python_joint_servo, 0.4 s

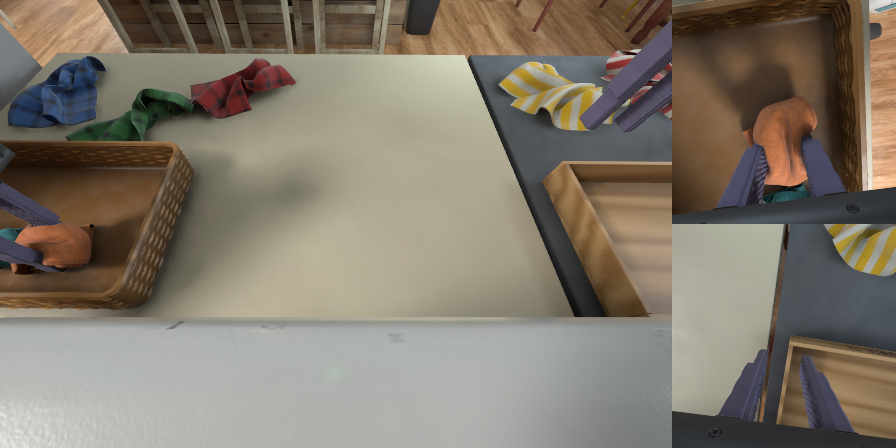R joints 124 65 -105 98 -70 102 -146, 427 -355 916, 0 7 -100, -1 -100 -7, 39. L joints 93 94 -82 132 96 -98 -52, 293 385 804, 0 1 -100, -100 0 0, 35. Torso joints 193. Base. Head 0 60. Camera 137 0 1145, 50 0 -87, 0 -100 0
right.servo_j([2.167, 1.143, -1.829, 1.716, -1.226, 1.780, -2.543])
right.gripper.move(0.039)
left.servo_j([1.619, 1.646, -1.438, 2.305, 1.683, -1.708, -0.906])
left.gripper.move(0.035)
torso.move(0.193)
base.move(0.000, 0.000, 0.000)
head.move(0.000, 1.046)

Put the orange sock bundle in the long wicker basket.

left.servo_j([1.617, 1.658, -1.436, 2.321, 1.685, -1.707, -0.903])
